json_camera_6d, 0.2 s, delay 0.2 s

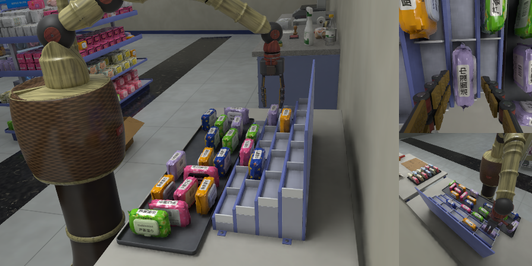R 301 -127 1488, 9 91 40, -95 -4 31, 52. Base. Camera 678, -10 -91 -40
{"arm": {"position": [0.301, -0.127, 1.488], "rotation": [-0.294, 0.410, -0.863, -0.951, -0.036, 0.307], "gripper": 0.052}, "base": [0.000, 0.000, 0.000]}

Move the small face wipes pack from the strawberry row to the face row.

{"arm": {"position": [0.306, -0.102, 1.499], "rotation": [-0.294, 0.411, -0.863, -0.951, -0.034, 0.308], "gripper": 0.052}, "base": [0.000, 0.000, 0.000]}
